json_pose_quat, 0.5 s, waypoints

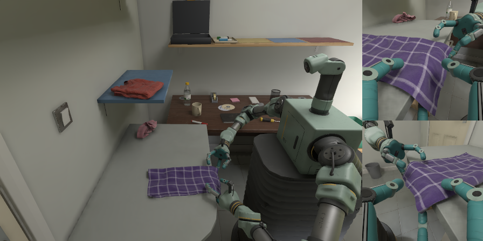R 394 -94 791, 35 92 -20, 79 -40 -46, 74, tips 0 -45 147, 38 22 147, -39 23 147. L 410 42 785, 45 -87 -21, -75 -49 45, 74, tips 0 45 146, 39 -22 146, -39 -23 146. Base. Camera 521 768 1543, 5 -88 -48, -100 -5 -2
{"right": {"position": [0.394, -0.094, 0.791], "rotation": [0.473, -0.725, -0.274, -0.419], "gripper": 0.074, "thumb": [0.000, -0.045, 0.147], "index": [0.038, 0.022, 0.147], "middle": [-0.039, 0.023, 0.147]}, "left": {"position": [0.410, 0.042, 0.785], "rotation": [0.446, 0.739, -0.237, 0.445], "gripper": 0.074, "thumb": [0.000, 0.045, 0.146], "index": [0.039, -0.022, 0.146], "middle": [-0.039, -0.023, 0.146]}, "base": [0.000, 0.000, 0.000]}

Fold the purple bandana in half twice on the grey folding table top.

{"right": {"position": [0.395, -0.094, 0.791], "rotation": [0.473, -0.728, -0.273, -0.415], "gripper": 0.056, "thumb": [0.000, -0.036, 0.147], "index": [0.030, 0.018, 0.147], "middle": [-0.031, 0.018, 0.147]}, "left": {"position": [0.401, 0.038, 0.785], "rotation": [0.439, 0.743, -0.237, 0.446], "gripper": 0.058, "thumb": [0.000, 0.036, 0.146], "index": [0.032, -0.018, 0.147], "middle": [-0.032, -0.019, 0.146]}}
